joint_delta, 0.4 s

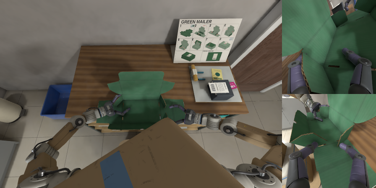R joints 41 68 -86 115 -3 11 137, 337 -165 59, 35 84 -41, 92 -38 0, 61, tips 0 -40 146, 0 38 146. L joints 19 40 -45 90 -24 17 92, 420 106 33, 43 -87 -23, -83 -29 -47, 80, tips 0 45 145, 0 -52 146. Torso joints 492. Base. Camera 118 21 810, 42 -2 -91, -3 -100 0

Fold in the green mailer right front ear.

R496452511516504424510499t500502500i500500500 L493492492489516490468502t500505501i500504501 B500500500
